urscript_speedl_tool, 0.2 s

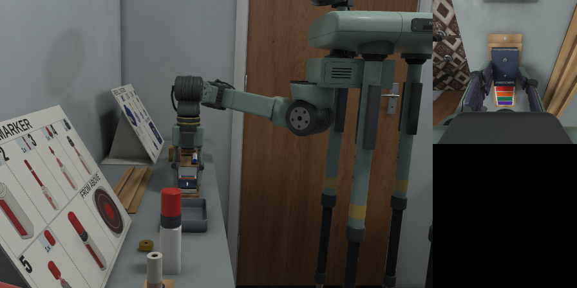R -71 310 1065, 0 100 1, -100 0 -5, 49. Base. Camera 359, 1 20 98, 100 -3 0

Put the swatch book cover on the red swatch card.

speedl(in_tool([0.000, 0.001, 0.008, 0.00, 0.00, 0.00]), a=5)
rq_move(168)
set_base([0.000, 0.000, 0.00])
